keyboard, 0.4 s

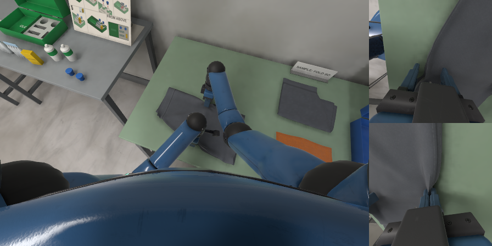R 124 785 468, -6 98 -18, 33 19 92, 6. L 49 784 266, 2 100 5, 34 -5 94, 56. Base. Head 0 66. Camera 811, 0 91 41, 100 0 0

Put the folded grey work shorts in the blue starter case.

R> x1 L> d1 f6 w5
